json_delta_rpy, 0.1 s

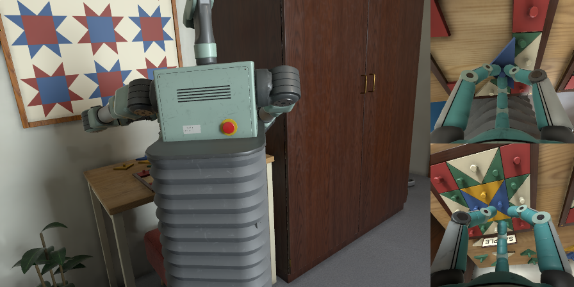R 524 58 99, 0 0 -100, 0 100 0, 22, tips 0 -19 146, 16 9 146, -16 9 146. L 361 258 65, 3 -5 -100, 93 -36 5, 8, tips 0 12 146, 10 -6 146, -10 -6 146. Base. Camera -844 -152 462, 95 17 -26, 15 -99 -9

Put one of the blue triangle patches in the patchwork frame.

{"left": {"position": {"x": -0.2, "y": 0.5, "z": -5.6}, "grip": 0.00}}
